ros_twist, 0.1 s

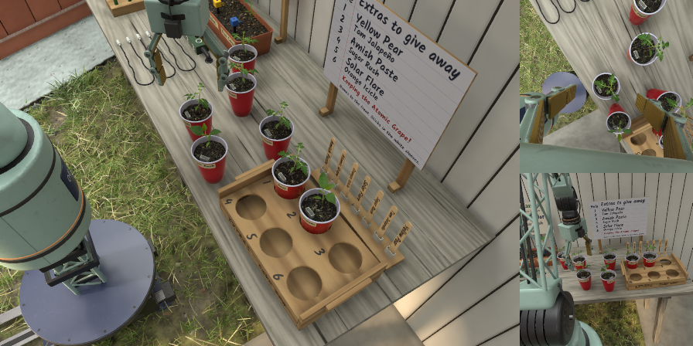R 522 -21 1001, 0 -1 -100, 80 -60 1, 146. Base. Camera 291 -800 1672, 29 52 -80, 87 -48 1

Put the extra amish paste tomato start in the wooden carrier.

twist: {linear: {x: 0.000, y: 0.000, z: 0.000}, angular: {x: 0.00, y: 0.00, z: 0.00}}
gripper: {position: 0.146}
cmd_vel: {linear: {x: 0.000, y: 0.000}, angular: {z: 0.00}}
